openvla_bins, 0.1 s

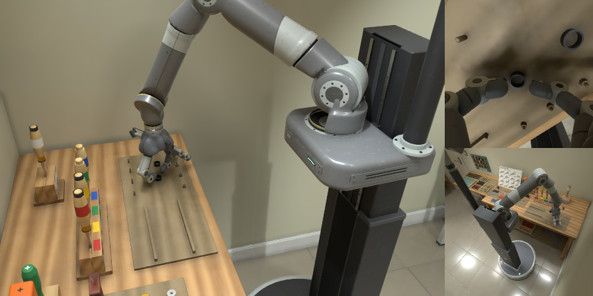R -219 91 1430, -1 84 54, 55 -44 70, 26, tips 0 -26 158, 30 125 157, 0 23 160, -30 125 157. Base. Camera 1721, 1 -84 -54

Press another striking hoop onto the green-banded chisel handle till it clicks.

128 129 129 128 128 128 43 128 128 128 128 128 128 128 128 128 128 128 128 128 128 128
